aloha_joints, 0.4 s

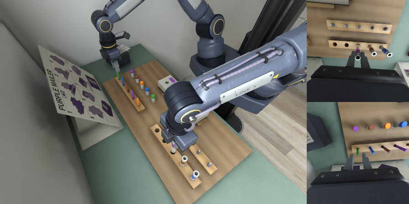R joints 6 38 -7 71 -16 68 -2, 560 -342 120, 0 0 -100, 6 100 0, 26. L joints -12 47 0 65 -21 73 15, 589 134 134, 0 0 -100, 8 100 0, 16. Torso joints 466. Camera 742 252 611, -33 -50 -80, -80 59 -4
[-0.206, 0.827, 0.007, 1.133, -0.364, 1.274, 0.254, 0.15, 0.101, 0.664, -0.128, 1.231, -0.281, 1.188, -0.043, 0.23, 0.466]

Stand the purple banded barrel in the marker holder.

[-0.327, 0.756, 0.023, 1.236, -0.359, 1.288, 0.359, 0.09, 0.101, 0.664, -0.128, 1.231, -0.281, 1.188, -0.043, 0.23, 0.466]
